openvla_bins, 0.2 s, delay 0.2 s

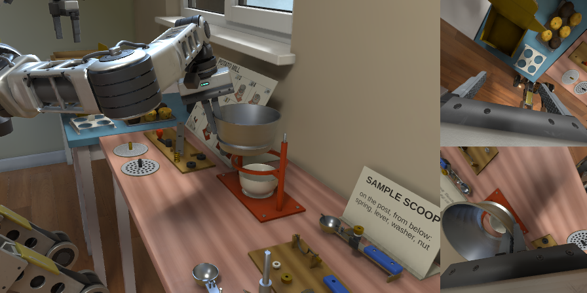R -6 -43 871, 24 89 39, -97 24 6, 3. L -527 -379 1365, -1 92 39, 74 27 -61, 110. Base. Camera 494, 1 -92 -39

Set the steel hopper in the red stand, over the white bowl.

134 140 141 128 128 128 0 128 128 128 128 128 128 255 128 128 128
